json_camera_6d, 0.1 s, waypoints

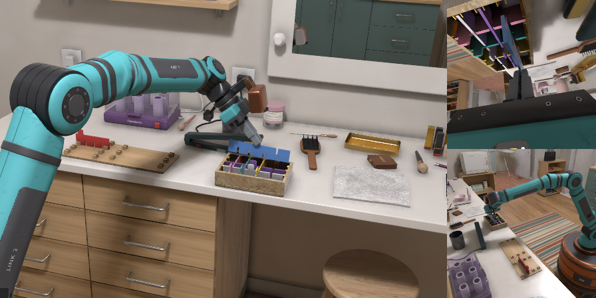R 92 -26 1479, 61 78 14, 28 -38 88, 3. Camera 690, 3 -91 -41
{"arm": {"position": [0.092, -0.026, 1.479], "rotation": [-0.738, 0.501, 0.452, 0.280, -0.382, 0.881], "gripper": 0.003}}

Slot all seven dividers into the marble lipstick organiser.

{"arm": {"position": [0.090, -0.012, 1.486], "rotation": [-0.739, 0.503, 0.448, 0.278, -0.378, 0.883], "gripper": 0.000}}
